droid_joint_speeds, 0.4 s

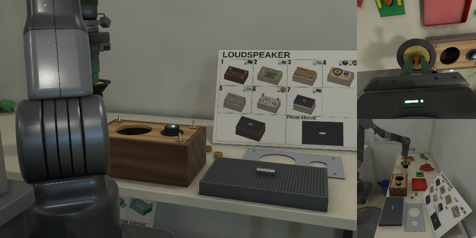R joints -34 33 75 0 72 35, 525 239 215, 0 -1 -100, -1 -100 1, 21. Torso joints 411. Base. Camera -392 -328 381, 91 32 -26, 32 -95 -1

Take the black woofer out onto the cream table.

[-0.18, 0.45, -0.34, 0.00, -0.12, 0.18, 0.99, 0.000, 0.000, 0.000, 0.000]
